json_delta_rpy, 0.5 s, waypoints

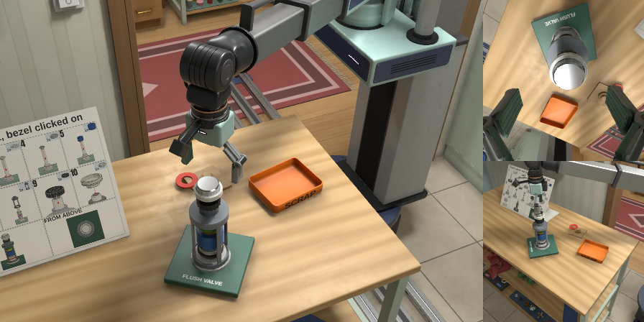R 739 544 272, -1 0 -100, 61 -79 -1, 96. Camera 1029 1316 1021, -31 -68 -66, -91 41 1

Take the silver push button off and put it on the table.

{"arm": {"position": {"x": 7.1, "y": -3.0, "z": -27.1}, "rotation": {"roll": -0.3, "pitch": -0.5, "yaw": 0.6}, "grip": 0.67}}
